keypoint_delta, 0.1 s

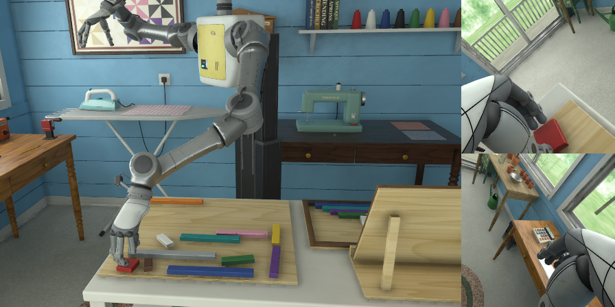R -572 57 1717, 0 100 0, -84 0 -54, 104, tips 9 -10 133, 25 112 135, 7 113 135, -11 113 131. L -278 559 867, 0 100 1, 27 -1 96, 29, tips 15 -28 135, 25 -73 136, 7 -73 136, -11 -44 72. Base. Camera 604, -1 31 95, 100 2 0

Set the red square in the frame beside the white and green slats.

R501499500 L498501500498500492501498501t500501500m500500500r500500500 B500500500
